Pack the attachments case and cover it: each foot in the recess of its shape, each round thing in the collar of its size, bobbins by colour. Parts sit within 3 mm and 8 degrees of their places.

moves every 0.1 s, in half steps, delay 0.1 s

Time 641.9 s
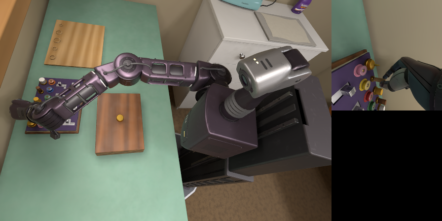C561 R415659316478574563404494474000t513530605i514548606m505537559r492534552l482534547e497613338

R502502499
R502504499
R502504499
R502504499
R502504499
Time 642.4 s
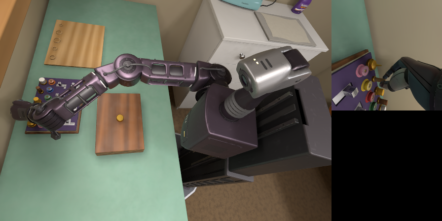C561 R415660316478574563404494474000t513530605i514548606m505537559r492534552l482534547e497614338

Re503532508
hold
hold
hold
hold
R502500499t501505499i500496499
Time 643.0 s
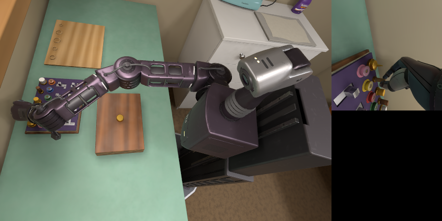C561 R415661316478575563404494474000t513530605i514548606m505537559r492534552l482534547e497618339

Rt500502500i500499500
R502502499t500499500i500501500
Rt500497500i500503500
Rt500495499i500505499
R502494499t500484499i499515499m500500502r500500502l500500501
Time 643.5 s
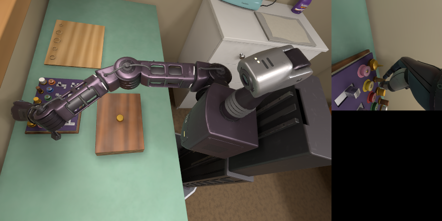C561 R415661316478574563404494474002t513528605i513550606m505537559r492534552l482534547e497618339

R504478499t500487499i499513499
R513460501497498500500l501499502
R539454499490488497500i500502500m500500502r500500502
R566456499486480495500
R584468503481474491500l500500501
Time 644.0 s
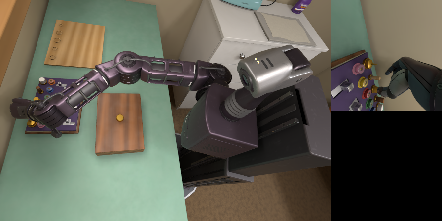C561 R417655315477576560405494471023t513515604i512564605m505537561r492534554l482533549e497614345

R588478503479470488500
R590484501478468486500t500501500
R590486499479468485500
R590490501480468482500
R589494500481466481500
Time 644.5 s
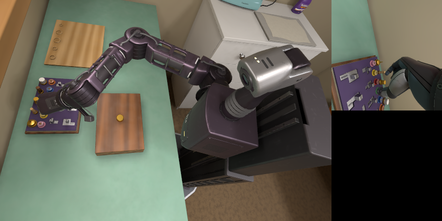C561 R438650315470587540414494449023t513515604i513563605m505537562r492534555l482533550e502612370

R589494500481466481500
R588496498482468479500
R588496498484468477500
R588498498484468477500
R588500498485466479500
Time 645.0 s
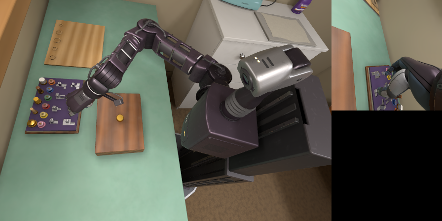C561 R460649315477596518431497428022t513515604i513563605m505537562r492534555l482533550e511613386

R588502498486466478500
R586504497490466475500
R585506498490468475500
R582512497492472479500
R574516496494478482500
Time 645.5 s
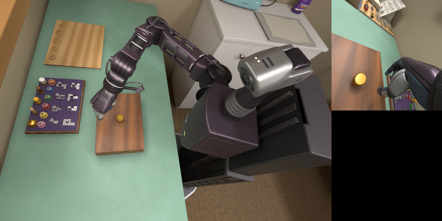C561 R482649315492600503454499411022t513515604i513563605m505537562r492534555l482533550e519616396

R549522496
R525526497
R508524497499498498500
R502516496
R500508497
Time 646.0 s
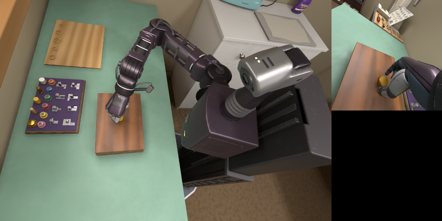C561 R493655314500600500463500407022t513515604i513563605m505537562r492534555l482533550e522620399

hold
hold
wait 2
R502502499t500505500i500495500
hold
R500502497i500495500
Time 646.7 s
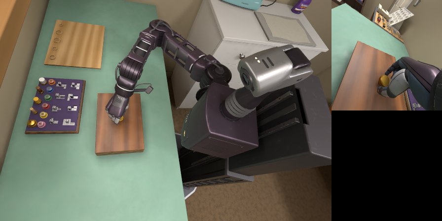C561 R493656314500600500463500407019t513517604i513561605m505537562r492534555l482533550e522620399

Rt500504500i500495500
Ri500495500
Rt500499500i500499500
Rt500505499i501494499r500500499l500500499
Rt501512497i502488496m500500497r500500497l501500498
Rt501516496i502484495
Rl501500498
Rt501516496m500500497r500500498l501500498
Rr500500498
